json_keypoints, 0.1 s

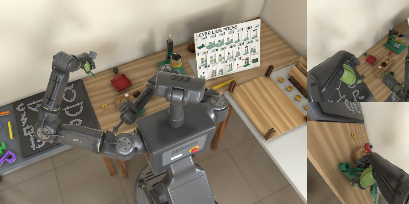R 339 99 50, 13 -45 -88, 96 28 0, 48, tips 15 15 124, 21 78 126, 4 79 125, -12 79 121, -28 82 110. L 399 226 411, -6 -25 -97, -96 26 -1, 35, tips 16 -21 125, 21 -72 125, 5 -72 125, -13 -72 122, -27 -75 109. Base. Camera -429 274 1309, 52 -21 -83, -41 -91 -3
{"right": {"points": [323.7, 153.3, 156.4, 306.3, 89.8, 50.4, 371.9, 109.0, 50.2], "thumb": [15.1, 15.0, 124.3], "index": [21.0, 78.1, 125.6], "middle": [4.2, 78.5, 125.2], "ring": [-12.3, 79.4, 121.5], "little": [-27.8, 81.8, 109.6]}, "left": {"points": [405.8, 256.4, 526.8, 371.8, 233.7, 410.6, 425.2, 219.1, 411.1], "thumb": [15.6, -21.4, 124.6], "index": [20.9, -71.9, 125.1], "middle": [4.5, -71.6, 125.4], "ring": [-12.8, -72.0, 121.5], "little": [-27.4, -74.8, 108.7]}, "base": [0.0, 0.0, 0.000]}

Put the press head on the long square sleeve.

{"right": {"points": [326.0, 145.2, 143.6, 312.1, 83.4, 37.3, 370.0, 100.3, 37.1], "thumb": [15.1, 19.0, 124.3], "index": [21.0, 73.1, 125.6], "middle": [4.2, 73.5, 125.2], "ring": [-12.4, 74.4, 121.5], "little": [-27.8, 77.8, 109.6]}, "left": {"points": [405.7, 256.4, 527.0, 371.5, 233.7, 410.9, 425.4, 218.9, 411.3], "thumb": [15.5, -21.5, 124.7], "index": [21.0, -72.8, 125.3], "middle": [4.5, -71.8, 125.5], "ring": [-12.7, -71.8, 121.9], "little": [-27.3, -74.8, 108.7]}, "base": [0.0, -0.1, 0.000]}
